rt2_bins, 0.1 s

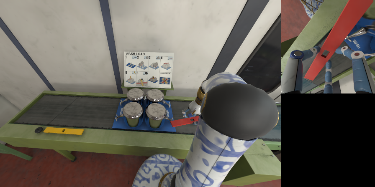R 399 -138 164, 0 -1 -100, 97 26 0, 44, tips 0 -32 147, 25 16 146, -24 16 146. Base. Camera 23 156 705, 73 4 -68, 6 -100 0

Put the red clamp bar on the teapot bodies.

0 135 144 134 128 128 135 202 128 128 128 128 128 128 128 128 128 128 128 128
